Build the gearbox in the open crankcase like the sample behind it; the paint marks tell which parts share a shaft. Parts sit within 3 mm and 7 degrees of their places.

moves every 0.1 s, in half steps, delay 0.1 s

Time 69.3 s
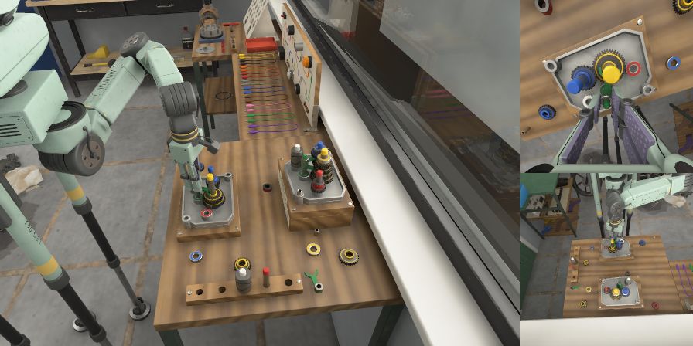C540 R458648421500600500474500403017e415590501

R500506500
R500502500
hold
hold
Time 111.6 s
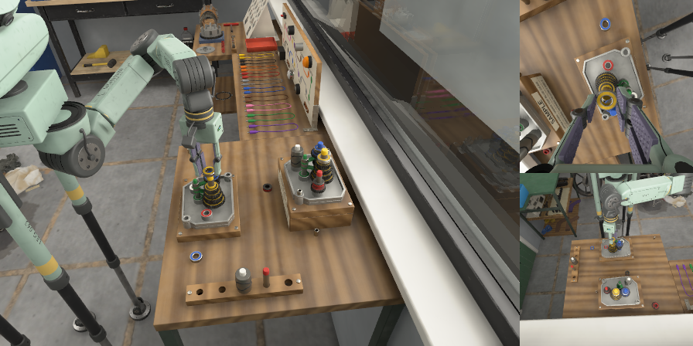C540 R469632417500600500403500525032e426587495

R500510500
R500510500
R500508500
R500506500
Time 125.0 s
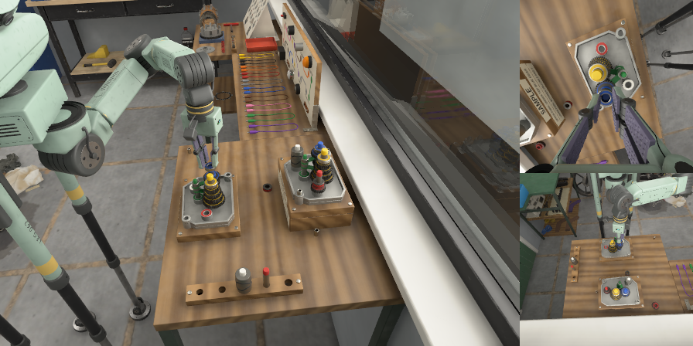C540 R468634428500600500403500525019e418592501

R500518500
R500524500
R500530500
R499532502
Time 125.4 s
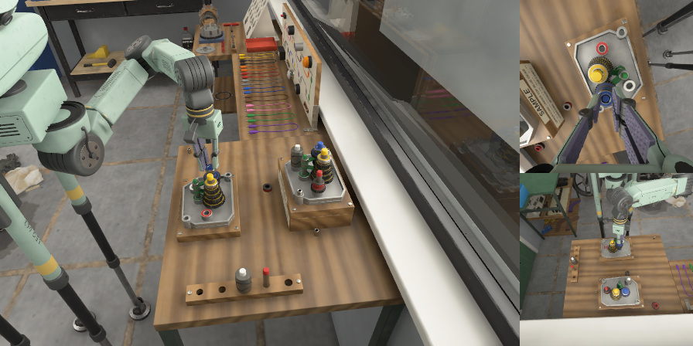C540 R468636428501600500403501525019e418593501

R499534502
R500534500
R500534500
R500532500
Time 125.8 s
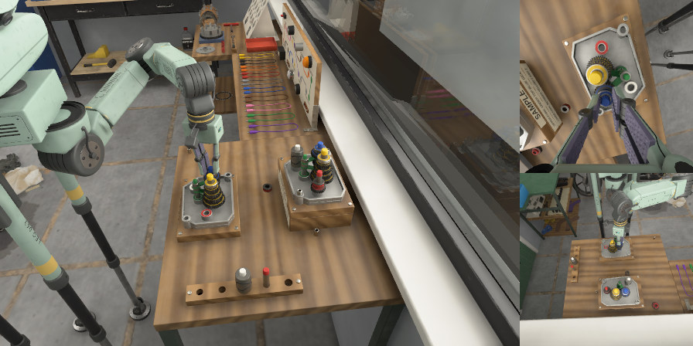C540 R468640428501600500403501525019e418594501

hold
R500530500
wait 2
R500492500501500503504
R501456498
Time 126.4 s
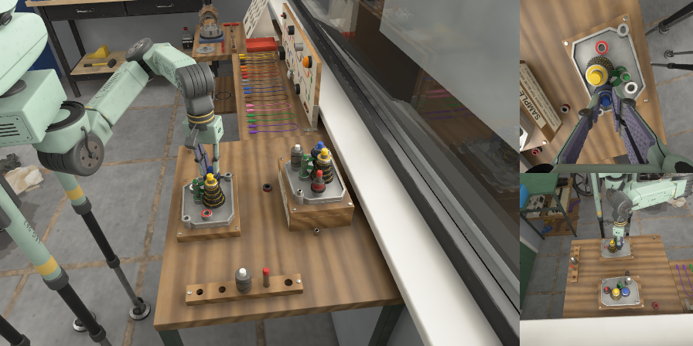C540 R468640428501600500403501525019e418594501

R505432489500498500500
R511434477500496500500
R526464450500494500500
R539488428500490500500
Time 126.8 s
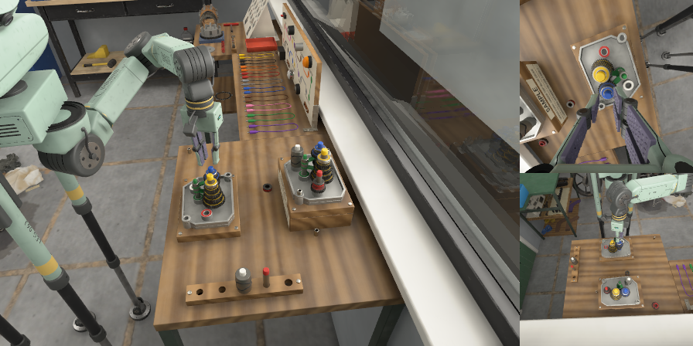C540 R470627424500600500403500522023e423586496

R546508413500488500500
R548520410500486500503e583486438
R549526406498486499503e587502435
R550528404499486497500e593524431
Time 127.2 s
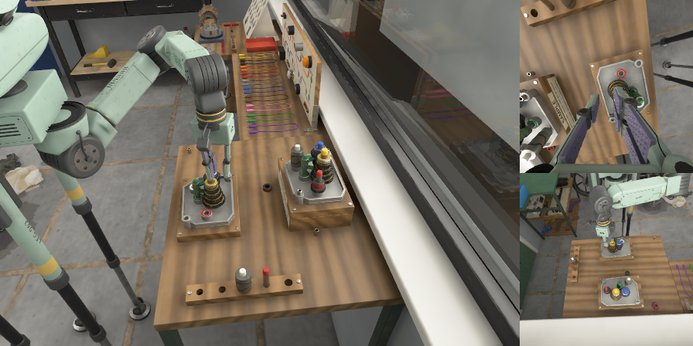C540 R480630405499600500401499513024e441582482

R549528406499486497500e584524427
R549528406498486499500e570512423
R549528406498486499500
R548528408499486497500
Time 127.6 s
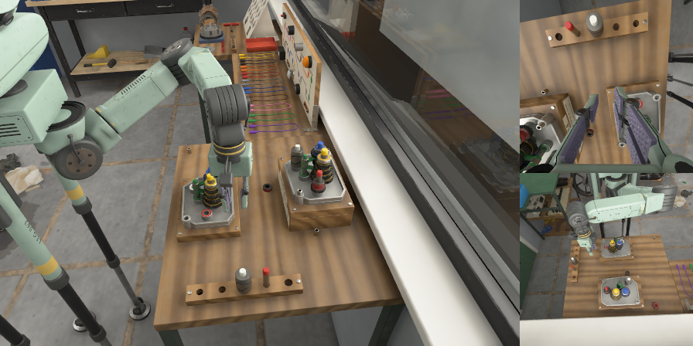C540 R490636384499600500400499503026e457586464

R548530408499486497500
R547530412499488497500
R541530424498490499500
R533528440498492499500
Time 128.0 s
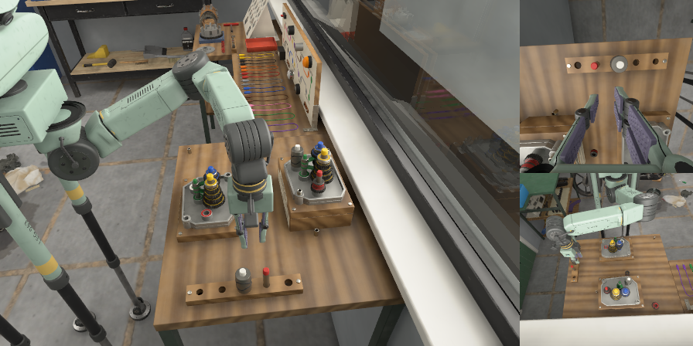C540 R500642365499600501400499493026e466588446

R522526459499494497500
R513522477
R507512490
hold
